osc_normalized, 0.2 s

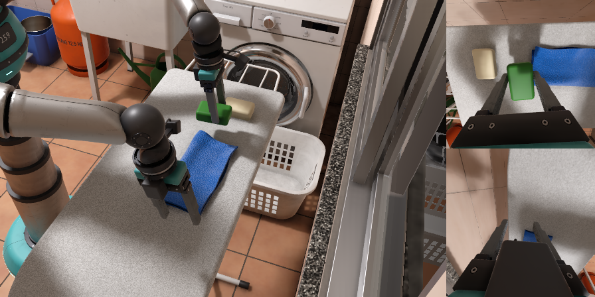R 578 -204 1010, 20 7 -98, -98 3 -20, 56. L 527 164 961, 17 1 -99, 6 -100 1, 55. Camera 798 -654 1685, -21 68 -71, 94 33 3

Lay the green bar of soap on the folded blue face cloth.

[-0.001, -0.002, 0.000, 0.000, 0.000, 0.000, -0.40, 0.002, -0.024, 0.010, 0.000, 0.000, 0.000, -0.19]
